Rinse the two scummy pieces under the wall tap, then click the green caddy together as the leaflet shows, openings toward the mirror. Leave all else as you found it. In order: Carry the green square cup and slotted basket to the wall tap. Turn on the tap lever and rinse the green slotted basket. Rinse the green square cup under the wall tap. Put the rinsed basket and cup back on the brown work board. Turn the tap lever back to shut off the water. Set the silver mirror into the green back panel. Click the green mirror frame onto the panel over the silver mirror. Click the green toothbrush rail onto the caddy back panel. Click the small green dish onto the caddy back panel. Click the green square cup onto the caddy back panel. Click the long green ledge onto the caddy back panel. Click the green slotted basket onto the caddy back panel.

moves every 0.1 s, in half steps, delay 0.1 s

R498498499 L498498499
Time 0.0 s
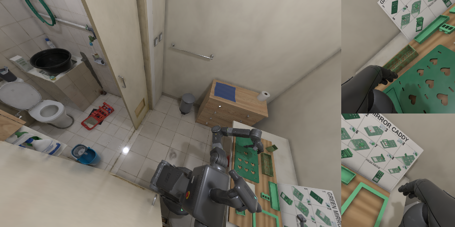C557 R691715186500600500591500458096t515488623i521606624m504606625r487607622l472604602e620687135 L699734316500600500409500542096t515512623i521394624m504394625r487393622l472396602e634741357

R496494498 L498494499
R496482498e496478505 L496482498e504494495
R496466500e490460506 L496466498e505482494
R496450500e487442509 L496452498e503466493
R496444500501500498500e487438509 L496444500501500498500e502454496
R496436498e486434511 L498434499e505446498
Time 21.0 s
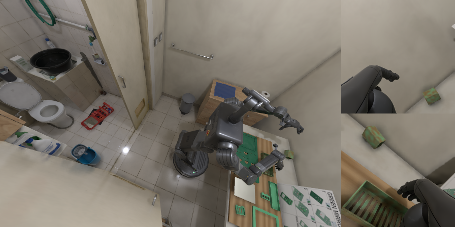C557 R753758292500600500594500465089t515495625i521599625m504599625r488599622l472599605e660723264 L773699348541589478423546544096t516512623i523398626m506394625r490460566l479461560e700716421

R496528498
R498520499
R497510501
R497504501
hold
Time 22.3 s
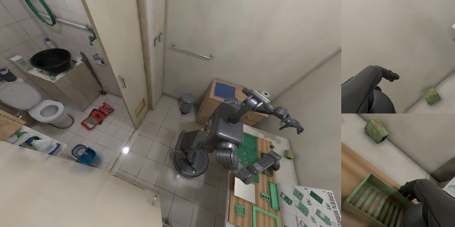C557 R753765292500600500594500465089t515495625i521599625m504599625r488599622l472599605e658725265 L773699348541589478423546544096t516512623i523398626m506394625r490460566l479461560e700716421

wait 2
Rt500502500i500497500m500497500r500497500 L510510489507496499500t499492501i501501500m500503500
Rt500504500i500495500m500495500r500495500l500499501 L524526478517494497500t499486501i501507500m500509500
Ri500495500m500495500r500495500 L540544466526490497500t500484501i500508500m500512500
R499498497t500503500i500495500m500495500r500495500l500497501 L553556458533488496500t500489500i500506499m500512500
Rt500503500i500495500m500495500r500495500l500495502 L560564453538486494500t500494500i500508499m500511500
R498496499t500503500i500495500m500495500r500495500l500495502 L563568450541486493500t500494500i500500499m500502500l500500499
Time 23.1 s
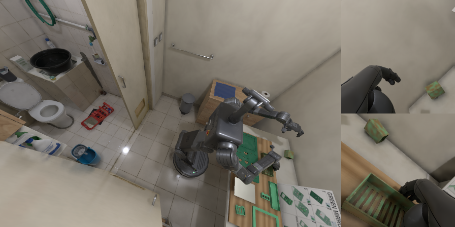C557 R753765292500600500594500465077t515500625i521592625m504592625r488593622l473595607e658725265 L782709343543590497421540546072t515494624i524408626m506408625r490460566l479461560e705715409

Rt500503500i500495500m500495500r500495500l500494502 L557562454537486493500t500486500i500504500m500505500r500500498l500500498
Rt500498500i500501500m500495500r500495500l500495501 L549554461531488495500t500501500m500503500r499500500l501500500
Ri500501500m500499500r500495500l499497500 L536540471524492496500t500504500
Rt500511501i500495500m500499500r500496500l499505498 L525530479517494497500r500500501l500500501
Rt500522500i500489500m500497499l499505499 L514514489511496496500
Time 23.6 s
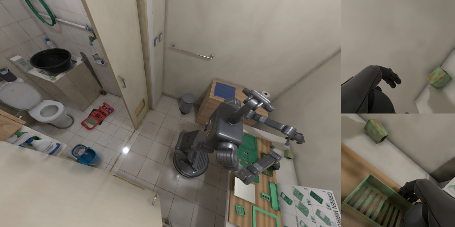C557 R753765292500600500594500465075t516498625i521589625m504587625r488585622l473584611e658725265 L795722335545586525417530548063t515491624i524413626m506414625r490460566l479461560e709713394

R498494499t500530498i500486499m500494499r500497500
R498470499t500527498m500493499r500496500
R497442496499500497500i500485499m500492499r500495500
R491408482497498492500
R481390465495496487500e495482449
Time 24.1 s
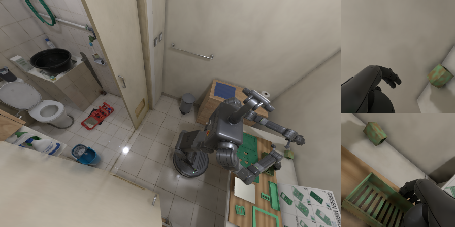C557 R753759292501600500594499465069t517503625i521587625m504587625r487586622l472589609e659724263 L797724334546584528417529547064t515492624i524413626m506414625r490460566l478461560e709713392

R474376443492492479500
R467376434492490474500
R464374426491490472500
R464374426491490472500
R464374426489490471500
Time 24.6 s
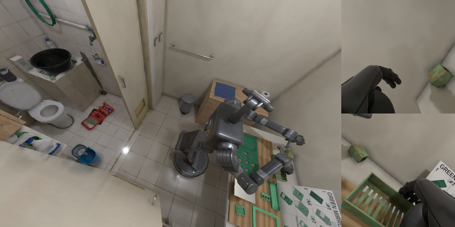C557 R748733280518598495594481471069t517502625i521587625m504587625r487586622l472589609e655721249 L797723334546584528417529547064t515492624i524413626m506414625r490460566l478461560e709713392

R466378431491490472500e467468429
R468390436492492474500
R473408445492494479500t498526498
R478428457494494484500
R486446469495496487500
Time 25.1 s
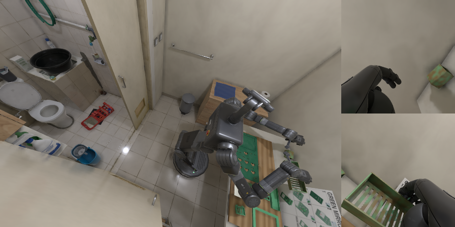C557 R741704262541591490589458481069t516502625i521587625m504587625r487586622l472589609e646714232 L796723334546584528417529547064t515492624i524413626m506414625r490460566l478461560e709713392

R492470485
hold
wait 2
R497498501
hold
hold
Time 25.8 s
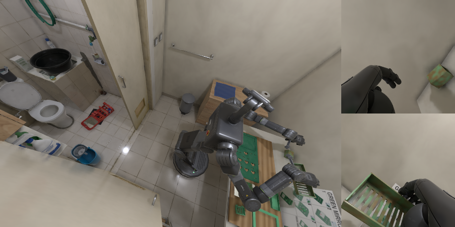C557 R740699259545589490587454483069t515502625i521587625m504587625r487586622l472589609e645713230 L796723334546584528417529547064t515492624i524413626m506414625r490460566l478461560e709713392

R496498503
hold
Rt500527499r501495500
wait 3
L497498505 B500500499
L498498510 B500500497
L498498514498498499500 B500500495
L499498517 B500500493
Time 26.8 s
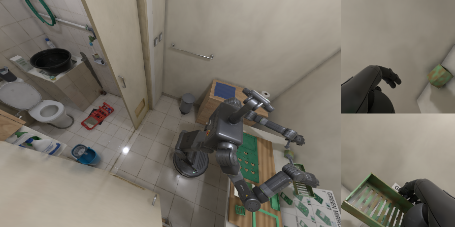C557 R739699259545589489587454482069t515502625i521587625m504587625r488586622l472589609e644713230 L796723334546584528417530548064t515492624i524413626m506414625r490460566l478461560e710713393

L501498522500496500500 B500500492
L500498529500494500500 B499500490
L501496531500494500500 B499500489
R497498501t501527499i499486500 L499496535500494500500 B499500487
L499496539500494500500 B500500486
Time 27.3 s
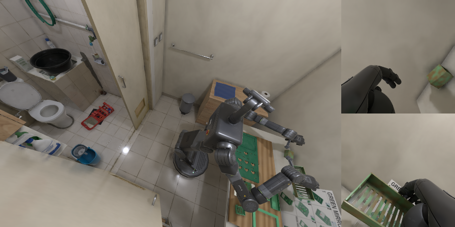C557 R736699254545589488586454479069t516502625i521587625m504587625r488586622l472589609e640713229 L796723334546584528417530547064t515492624i524413626m506414625r490460566l478461560e711714393

L501500545500494500500 B500499484
L500498547500492500500 B500499483
L501498549500492500500 B499500482
L500496551500492500500 B499500481
L501498558500492500500e498496537 B499500480
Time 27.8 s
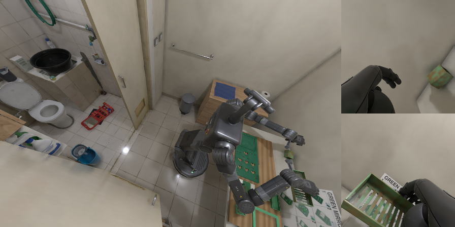C557 R731699247544589485585454473069t516502625i520587626m504587625r488586622l472589609e633713228 L796724334546584528417530548064t515492624i524413626m506414625r490460566l478461560e713715395

L501498560500490500500 B499500478
L501498560500490500500 B499500478
R498498499 L501498563500490500500 B500499477
L501498564500490500500 B500499476
L501496564500488500500 B499500475
